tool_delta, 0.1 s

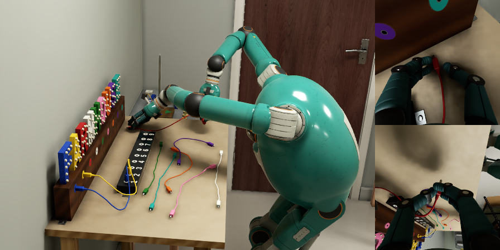R 95 815 2033, -19 94 -28, 94 9 -32, 0, tips 0 -9 145, 12 0 143, -12 12 148. L -208 872 2064, -71 70 11, 44 31 84, 22, tips 0 20 145, 12 -19 147, -12 -20 147. Base. Camera 1744, 1 39 92, 100 -3 0

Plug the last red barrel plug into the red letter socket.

R500500500t500510496i500498499m500480491 L498500502500500500501t500501500i500500500m500499500 B500500500
